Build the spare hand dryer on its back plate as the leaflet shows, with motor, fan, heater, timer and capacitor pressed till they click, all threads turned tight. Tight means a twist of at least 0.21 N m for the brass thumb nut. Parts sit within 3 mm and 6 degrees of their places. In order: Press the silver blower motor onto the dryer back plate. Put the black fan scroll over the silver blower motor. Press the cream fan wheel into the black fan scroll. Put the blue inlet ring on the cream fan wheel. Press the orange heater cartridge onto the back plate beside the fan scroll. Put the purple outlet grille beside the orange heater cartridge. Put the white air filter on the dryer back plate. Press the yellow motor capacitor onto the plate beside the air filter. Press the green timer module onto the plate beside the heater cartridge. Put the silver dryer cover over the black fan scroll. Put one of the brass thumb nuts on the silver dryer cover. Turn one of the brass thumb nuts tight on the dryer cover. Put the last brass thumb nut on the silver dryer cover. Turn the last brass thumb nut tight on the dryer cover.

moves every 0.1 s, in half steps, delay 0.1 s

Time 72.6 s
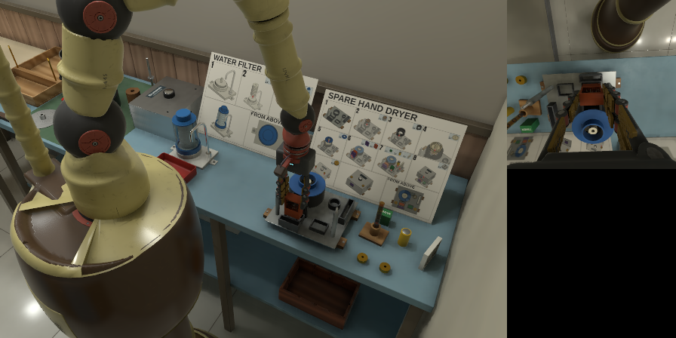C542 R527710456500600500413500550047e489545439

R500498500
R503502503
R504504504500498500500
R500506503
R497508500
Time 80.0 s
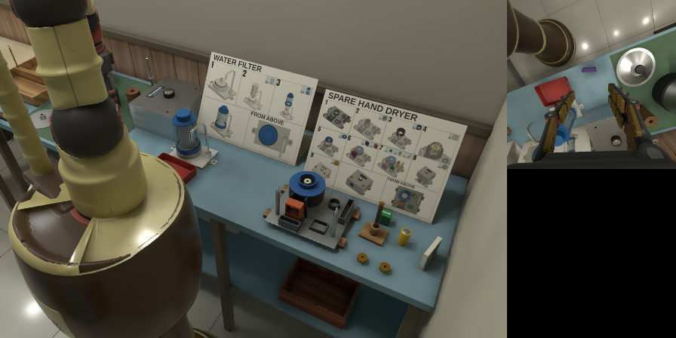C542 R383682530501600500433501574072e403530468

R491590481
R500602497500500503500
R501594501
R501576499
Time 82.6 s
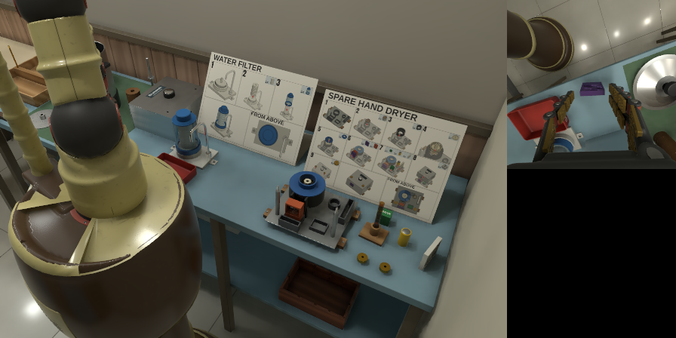C542 R382717526500600500433500574075e397552484

R500508497
R500508497
R500508497
R500508497
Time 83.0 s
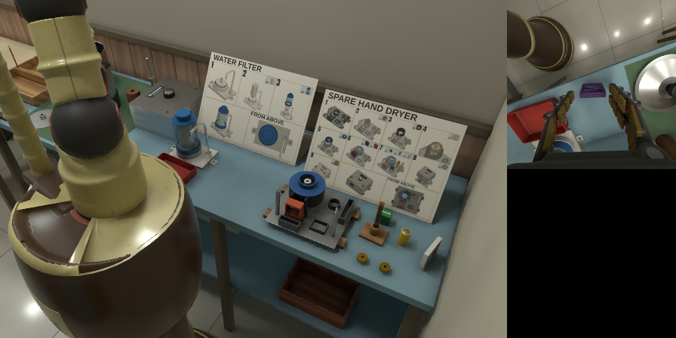C542 R382720526500600500433500574075e396554486

R500508497
R499506499
R500504497
hold
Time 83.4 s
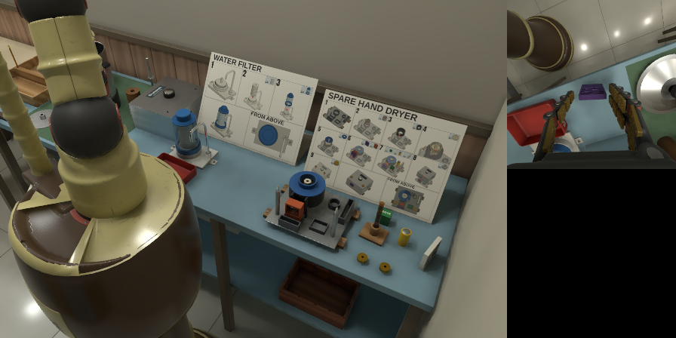C542 R382722526500600500433500574075e396556487

hold
R500496497500498500469
hold
hold
hold
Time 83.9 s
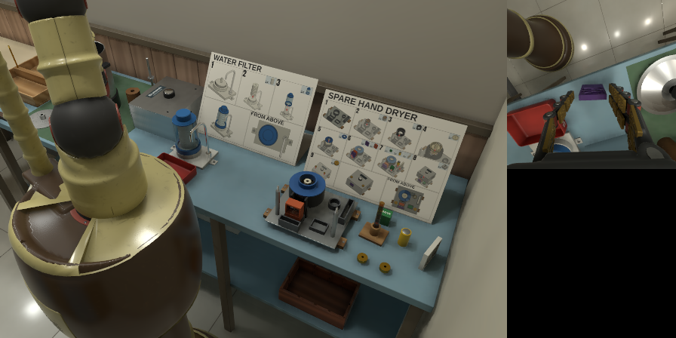C542 R382722526500600500432500574075e396556487

hold
hold
hold
hold
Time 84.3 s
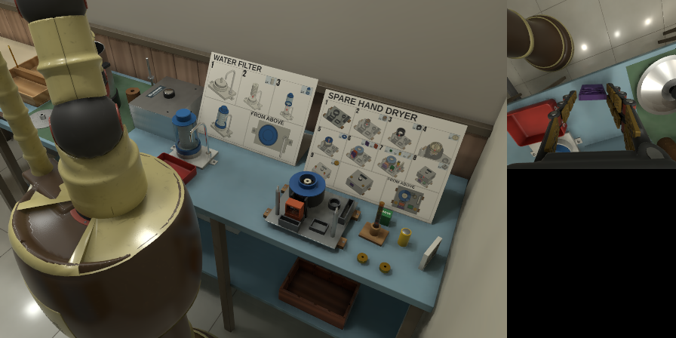C542 R382722526500600500432500573056e396556487

hold
hold
hold
hold
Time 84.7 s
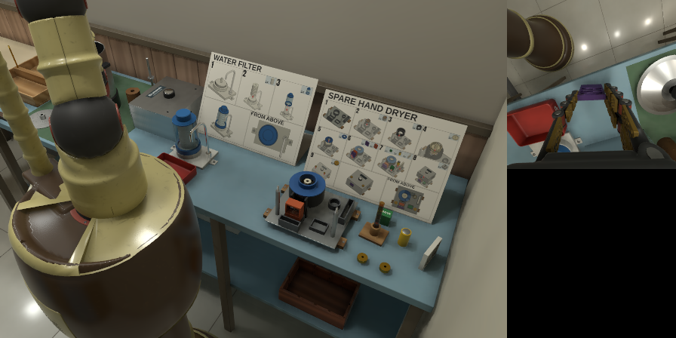C542 R382722526500600500432500573055e396556487

hold
hold
R500470497
R501442499
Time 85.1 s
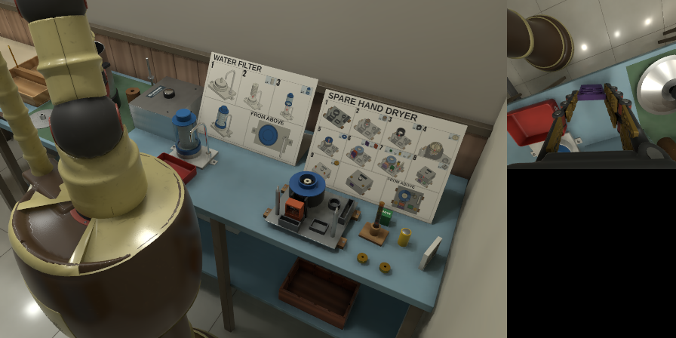C542 R382721526500600500432500573054e396554486

R504414504503496500500
R508402506500490500500
R509392510499488499500
R512394511499488499500
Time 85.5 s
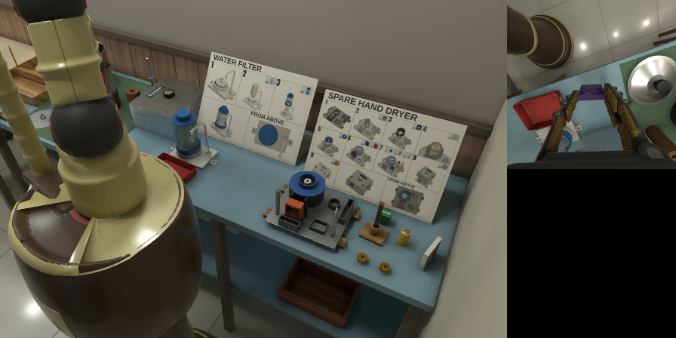C542 R383703527499600501429499570054e401540477

R520404504499488499500
R533418495499488499500
R549436480499490499500
R561454469500492500500
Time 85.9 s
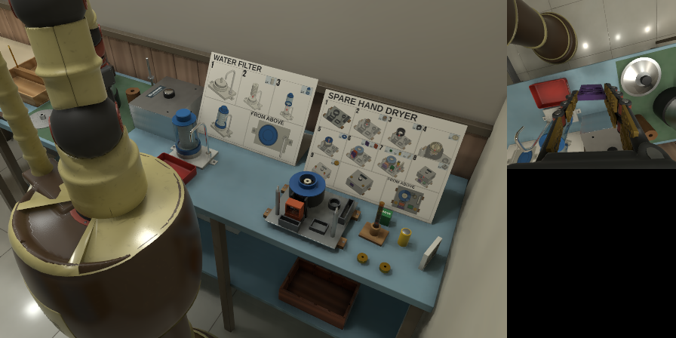C542 R387686528500600501424499565054e406531469

R577474458
R586486450499496499500
R592494444
R595496445
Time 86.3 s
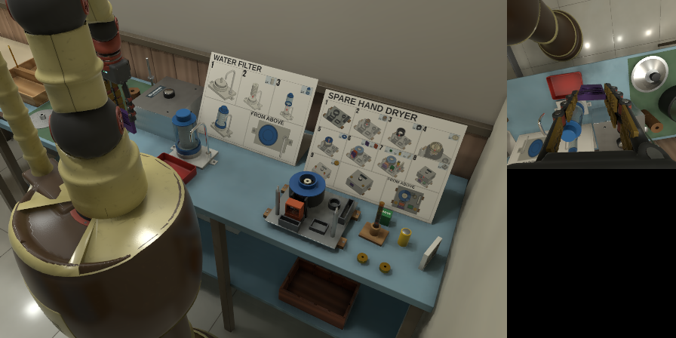C542 R405680519499600501421499561054e417524458

R595498442500498497500
R595498442500496497500
R595496442499496496500
R597496443
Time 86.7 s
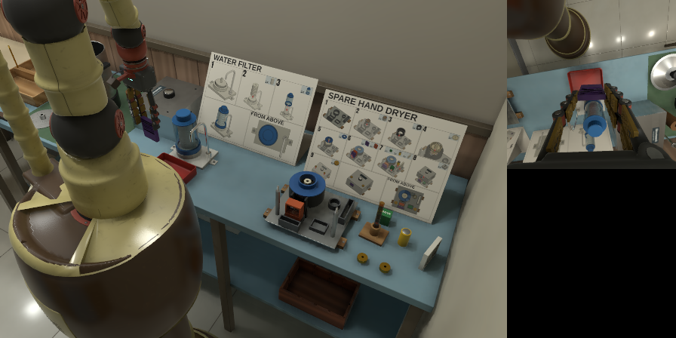C542 R423680509499600501420498559054e424521453

R597498443499498499500
R598498442499496499500
R597498440
R597498440499498496500
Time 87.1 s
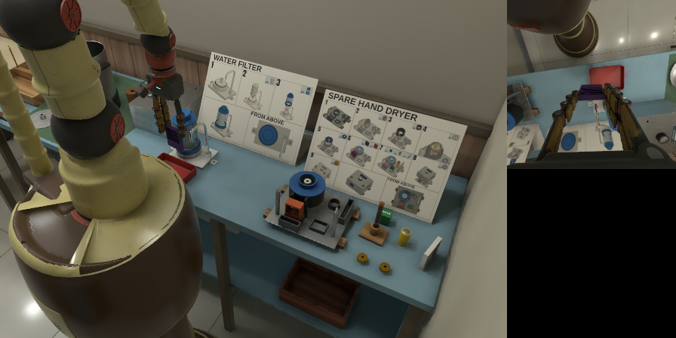C542 R446680496498600501418498557054e434519444

R597498440499496496500
R597498443
R597498443497498497500
R597498440497498497500
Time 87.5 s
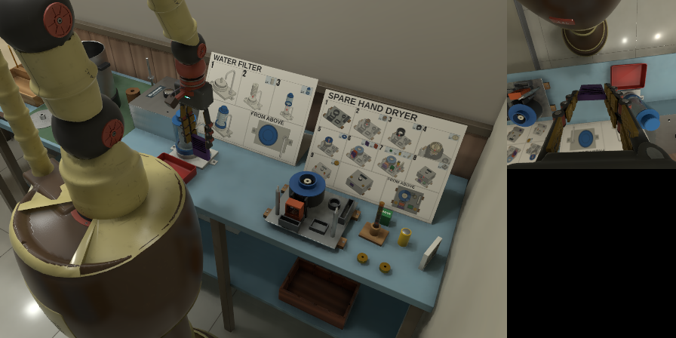C542 R466680484498600501417498556054e443519439

R598496442499496496500
R598498442
R598498442496498496500
R597498440497498497500
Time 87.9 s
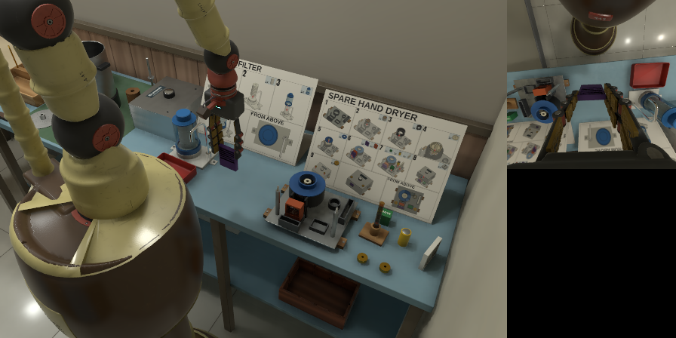C542 R487680472498600502416498554054e451520435

R598498442497496497500
R598498442
R595500442497498497500
R591504446497498497500
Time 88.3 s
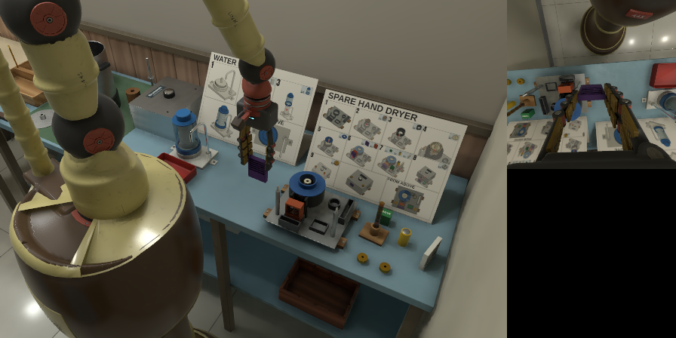C542 R505680462499600501415498552054e459521432

R579518454497496497500
R562536464
R540558475
R521570487
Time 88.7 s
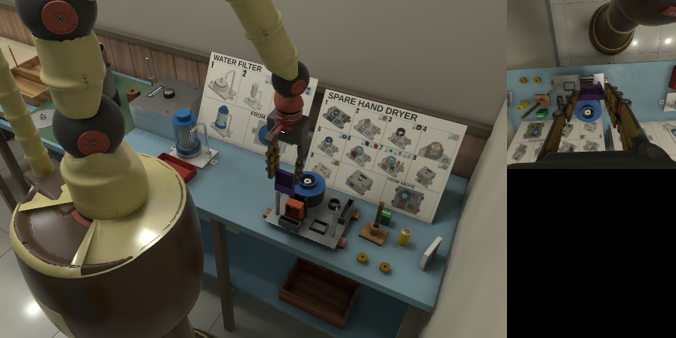C542 R522686452498600500414498550054e474529431

R507572493
R501568499
R499556501
R496544501
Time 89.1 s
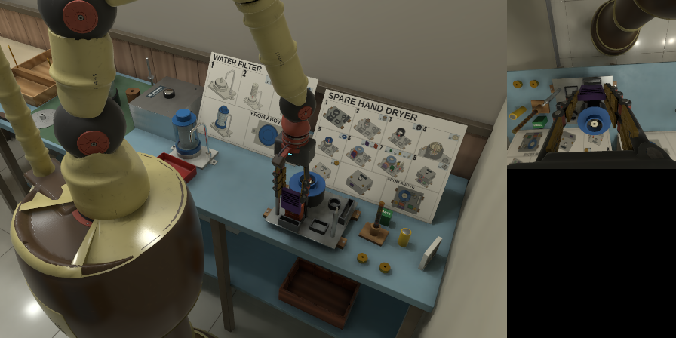C542 R525701450499600500414499550054e484538434

R497528500
R497516500501500499500
R497506500
hold
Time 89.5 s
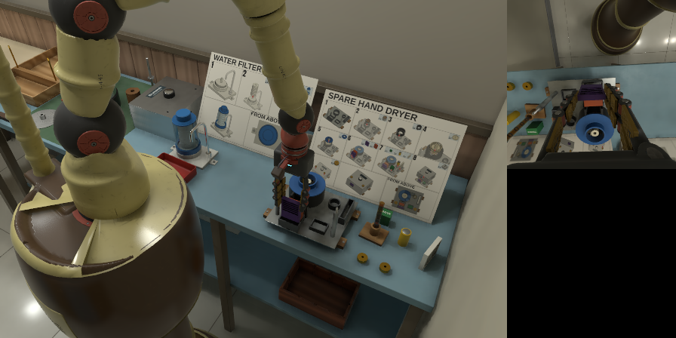C542 R525707450500600500414500550054e487542435

hold
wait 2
R496498501
R494498503
hold
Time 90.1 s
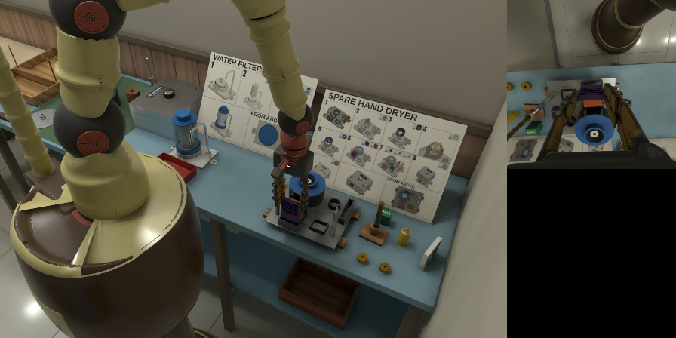C542 R524708451500600500414500550054e487542435

hold
hold
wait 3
R499498499
R499504499500498500500
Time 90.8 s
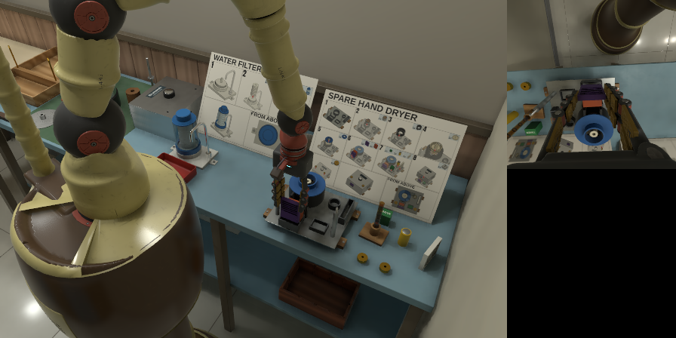C542 R524708451500600500414500550054e487542435

R499508499500496500500
R499508499
R497508500
R497508500
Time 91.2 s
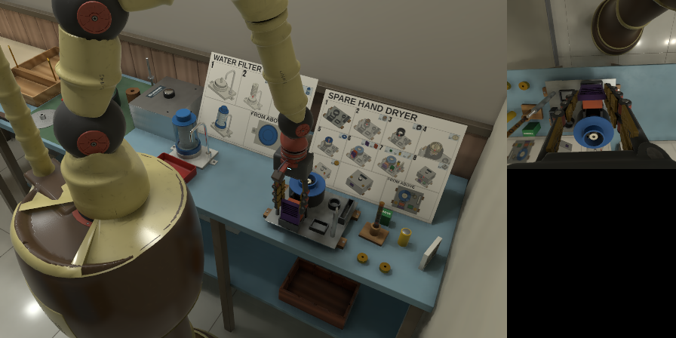C542 R524710451499600500413499549054e488544436

R497508500
R499508499
R499508499
R497508500
